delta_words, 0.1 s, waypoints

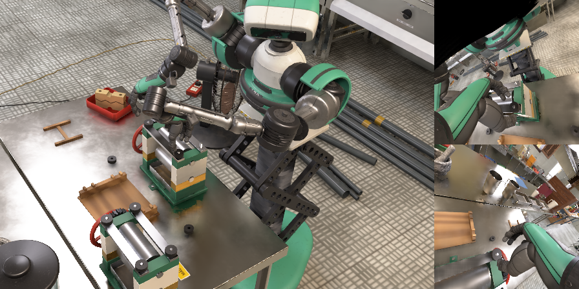R -144 952 1341, 0 100 0, -100 0 9, 40, tips 15 19 124, 23 74 126, 6 75 125, -10 41 65, -21 38 58. L -38 949 1195, 0 100 0, -46 0 -89, 41, tips 16 -19 124, 23 -75 125, 7 -75 125, -10 -39 65, -22 -39 58. Base. Camera 1183, 5 62 78, 100 -7 0

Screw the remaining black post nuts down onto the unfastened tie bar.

R left 14 up 12 away 3 ccw 7t499500500i500500500r500501500l500500500 L right 4 up 12 near 14 ccw 7 open 1t500500500i500500500m500500500r500500500l500500501 B500500500
